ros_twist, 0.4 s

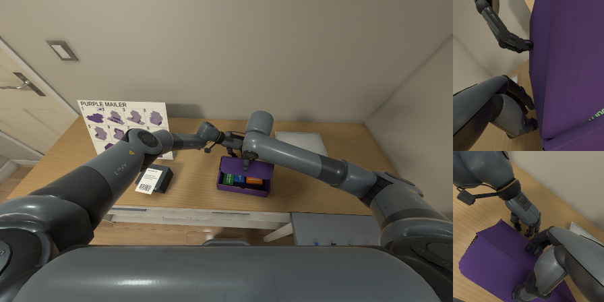R 447 -81 170, -43 7 -90, 89 -14 -44, 70, tips 16 1 124, 27 86 124, 6 89 124, -16 84 121. L 554 -66 46, -11 -32 -94, 8 94 -33, 16, tips 17 -31 124, 25 -63 125, 6 -63 124, -14 -63 121. Base. Head 0 55. Camera 121 0 710, 58 0 -82, 0 -100 0

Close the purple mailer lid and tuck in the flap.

right_twist: {linear: {x: -0.027, y: 0.005, z: -0.074}, angular: {x: -0.08, y: -0.51, z: 0.01}}
right_gripper: {position: 0.058}
right_thumb: {thumb_x: 0.001, thumb_y: -0.010, thumb_z: 0.001}
right_index: {index_x: -0.001, index_y: 0.004, index_z: 0.001}
right_middle: {middle_x: 0.000, middle_y: 0.000, middle_z: 0.000}
right_ring: {ring_x: 0.000, ring_y: 0.000, ring_z: 0.000}
left_twist: {linear: {x: 0.000, y: 0.000, z: 0.000}, angular: {x: 0.00, y: 0.00, z: 0.00}}
left_gripper: {position: 0.016}
left_thumb: {thumb_x: 0.000, thumb_y: 0.000, thumb_z: 0.000}
left_index: {index_x: 0.000, index_y: 0.000, index_z: 0.000}
left_middle: {middle_x: 0.000, middle_y: 0.000, middle_z: 0.000}
left_ring: {ring_x: 0.000, ring_y: 0.000, ring_z: 0.000}
cmd_vel: {linear: {x: 0.000, y: 0.000}, angular: {z: 0.000}}
head: {pan: 0.00, tilt: 0.00}
